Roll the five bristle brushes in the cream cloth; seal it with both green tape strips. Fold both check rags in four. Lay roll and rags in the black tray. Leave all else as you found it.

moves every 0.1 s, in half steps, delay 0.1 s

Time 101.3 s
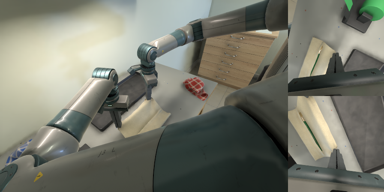C542 R501632390499600500468500595002e568561442 L466632344500600500401500510002e455559260

R532476477504464502500 L532476477501536503500
R533480475504462502500 L533478475500538504500
R533484473504462502500 L533484473502540505500
R535486474506462502500 L533486473502540505500
R535490474506462502500 L533490473502538505500
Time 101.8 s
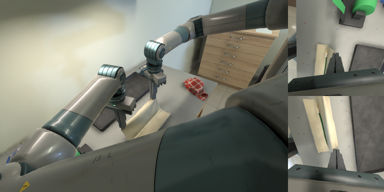C542 R507627385497600502443496582002e568557444 L472627340497600502407497537002e454556256

R535494474507460503500 L533494473501538507500
R534498476507460503500 L535498474501538507500
R533500475507460503500 L535502474501540509500
R534504476507462503500 L533504475501540509500
R533508475507462503500 L533506475501538509500
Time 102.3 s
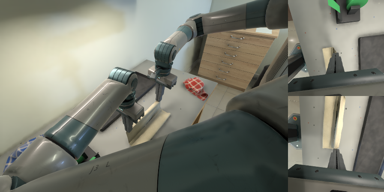C542 R514626379493600506422491562002e568556444 L479626334493600505422492562002e455556251

R534512476510462502500 L533510475502538510500
R533514475510462502500 L533512475502538510500e503500488
R534516477510462502500 L531516474502538512500
R531518479510462502500 L530518476500538511500
R530522480512462503500 L529522478499536513500
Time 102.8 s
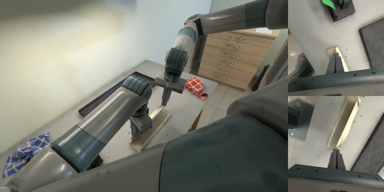C542 R521629374488599510408485536002e566557443 L486629329488599509444485582002e455556248

R528526480512464503500 L528524480501536513500
R528528481514466504500 L526528481501534513500
R525530482514468504500 L523530482501534513500
R522532483512468503500 L522534485501532513500
R520534485512470503500 L521534487501530513500
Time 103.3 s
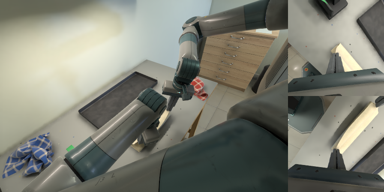C542 R527635370482597515402480509002e564559440 L491634325482597514470481593002e457559245

R516534489510474502500 L517534490502526512500
R513530490509480504500 L515530491501522509500
R509522495507486503500 L509522493501514507500
R506516496506490502500 L506514496500510504500
hold
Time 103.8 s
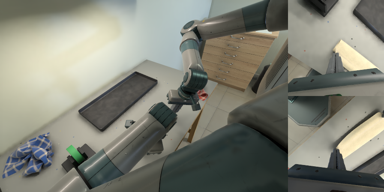C542 R530642367476595518403478489002e562562436 L494641322477596518489479597002e459564244

hold
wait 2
R504498500 L503500499
R507500499 L505500498
R509500495 L506502496
R511502494 L508502497
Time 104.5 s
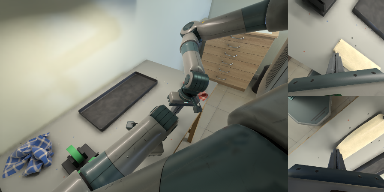C542 R530643367476595519403478487002e561563436 L495643322477595519491479597002e460564243

R509504493 L506504496
R509506495 L506504496
R509506495 L506506496
R508506497 L505506498
R506506496 L505506498
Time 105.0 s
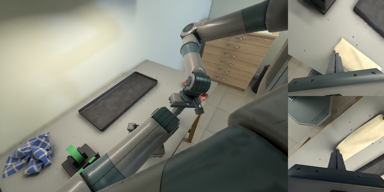C542 R532644366476595519403478487002e561565435 L496644321477595519491479597002e460565243

R505504498 L504504500
R503502499
hold
R502500501
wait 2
R504498500500500500506 L502500501500500500514
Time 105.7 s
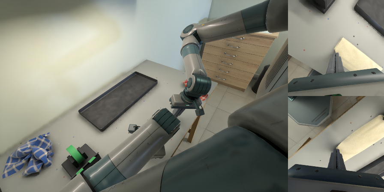C542 R532645365476595519403478487002e562566434 L496645321477595519491479597002e461566243

L502500501500500500506
R502498501500500500509
R502498501 L503496499499500502505
hold
hold
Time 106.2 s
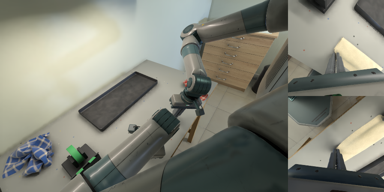C542 R532645365476595519403478487010e562566434 L496645321477595519491479597011e461566243

R502498501499500502505 L502498501502500501505
hold
hold
R503498499 L502498501500500500500
hold
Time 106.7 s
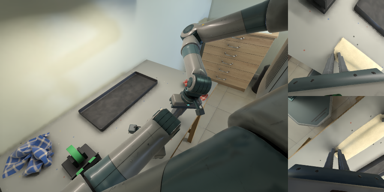C542 R532645365475595519403477487016e562566435 L496645321476595519492478597016e461566243

hold
hold
R504488500498498495503 L502488496497498497504
R507476499495494491511 L497476492494494493500
R501464498491486485500 L486464487491486485500
R494462498489476480509 L475458487489478480500
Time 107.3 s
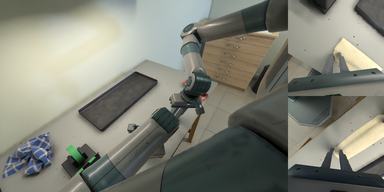C542 R532644365477596517403480486027e562564435 L496643320478596518490480597020e460565243

R486464498489470476500e486430522 L465458489490470478500
R481468498490468478504e484432517 L460462492490466478500
R481476498493472482500 L465472496493470482500
R486484498493476486500 L471480496493476486503
R492490499 L485488500
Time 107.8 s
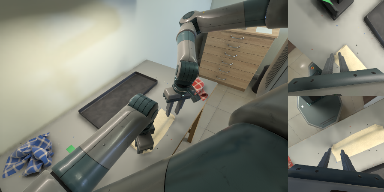C542 R529637365490599508406493468040e559551439 L488636318490599507468490594020e457555239

L494494499497494497497
L502496501
hold
hold
hold
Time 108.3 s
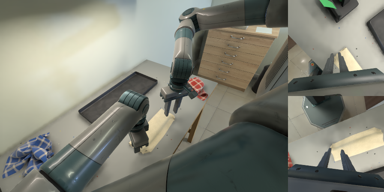C542 R528636364493600505408496462040e558549439 L486634318493600505462493592018e457553238

hold
B500496500
B500483500
B500467500
B500454500
L509494508499500502500 B500450500
B500454500
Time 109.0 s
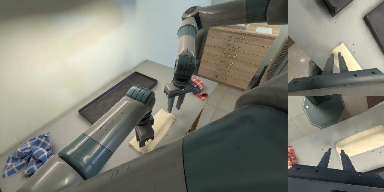C542 R535636373494600505408496462040e566549449 L493635326494600505462493592018e464553248

L498500495 B500467500
hold
hold
hold
hold
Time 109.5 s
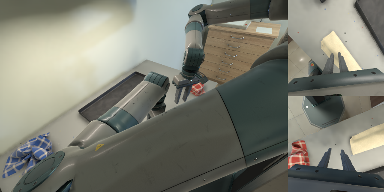C542 R544636385493600505408495462040e573549459 L502634338493600505462493592018e472553258

hold
hold
hold
hold
hold
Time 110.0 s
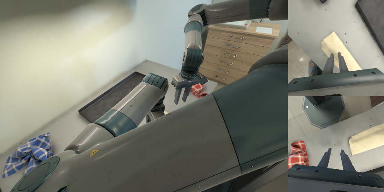C542 R544636385493600505408496462040e574549459 L502634338493600505462493592018e472553258

hold
hold
hold
L506498502500508500503
L507498505498516499510
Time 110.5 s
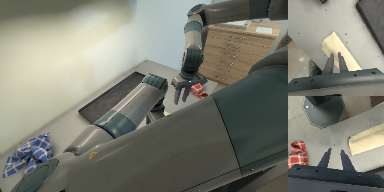C542 R543636384493600505408496462040e573549459 L501634338493600505462493592018e472553258

L508500508498528499500
L510500513496536498507
L512500514496542498500
L513500514496544500506
L512502512496546500500
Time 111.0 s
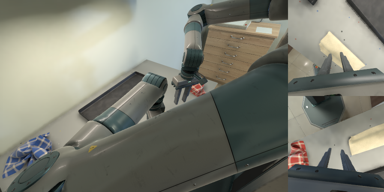C542 R543636384493600505408496462040e573549459 L502635340495600505481494598035e471553261

L512502514496546498507
L512502514496544498500
L513504514496544498506
L513506514496544498500
L512506514496544498507
